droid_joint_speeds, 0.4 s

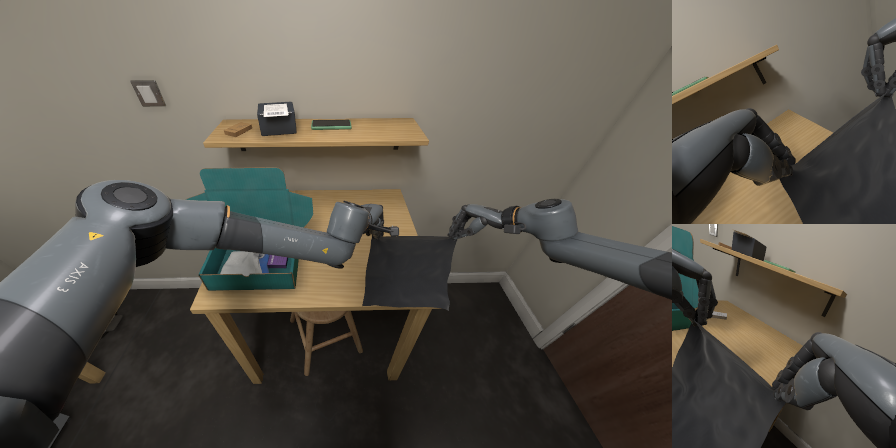R joints 54 80 -82 77 -13 28 117, 645 -335 954, 9 39 -92, 92 32 22, 0, tips 16 40 124, 24 49 124, 6 52 127, -13 48 121. L joints 85 32 -102 89 26 -39 109, 645 -120 956, 15 -29 -95, -95 22 -22, 0, tips 13 -41 124, 24 -49 125, 6 -51 125, -13 -47 121. Torso joints 690. Base. Head 0 42. Camera 134 0 1452, 74 0 -67, 0 -100 0

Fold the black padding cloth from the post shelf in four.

[-0.04, 0.27, 0.04, 0.34, -0.02, -0.06, 0.05, 1.00, 0.000, 0.000, 0.000, 0.000, 0.000, 0.000, 0.000, 0.000, 0.000, 0.000, 0.000, 0.000, 0.07, 0.13, 0.03, 0.32, 0.00, -0.18, 0.05, 1.00, 0.000, 0.000, 0.000, 0.000, 0.000, 0.000, 0.000, 0.000, 0.000, 0.000, 0.000, 0.000, -0.004, 0.000, 0.000, 0.000, 0.00, 0.00]
